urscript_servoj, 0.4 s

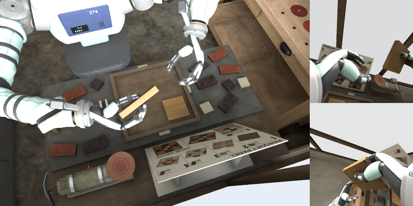R joints 90 38 -48 75 136 -36 88, 589 79 443, -28 92 28, 83 38 -40, 9, tips 13 29 105, 20 51 105, 5 50 105. L joints 85 93 -48 117 103 -55 119, 522 204 395, 29 -82 -49, -92 -38 10, 38, tips 13 -14 104, 20 -64 106, 5 -65 105. Torso joints 235. Base. Camera 779 40 861, -38 16 -91, 32 95 3
servoj([1.5697, 0.6697, -0.8326, 1.3075, 2.3656, -0.6299, 1.5422]) # right
rq_move(227) # right
set_thumb([0.013, 0.029, 0.105]) # right
set_index([0.020, 0.051, 0.105]) # right
set_middle([0.005, 0.050, 0.105]) # right
servoj([1.4852, 1.6287, -0.8345, 2.0457, 1.7898, -0.9616, 2.0801]) # left
rq_move(136) # left
set_thumb([0.013, -0.014, 0.104]) # left
set_index([0.020, -0.064, 0.106]) # left
set_middle([0.005, -0.065, 0.105]) # left
set_torso([0.235])
set_base([0.000, 0.000, 0.0000])

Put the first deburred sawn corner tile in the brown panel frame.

servoj([1.5705, 0.6699, -0.8331, 1.3072, 2.3652, -0.6302, 1.5423]) # right
rq_move(255) # right
set_thumb([0.014, 0.046, 0.099]) # right
set_index([0.019, 0.045, 0.103]) # right
set_middle([0.005, 0.042, 0.101]) # right
servoj([1.7073, 1.4686, -0.8870, 1.9193, 1.8641, -1.2840, 2.4899]) # left
rq_move(137) # left
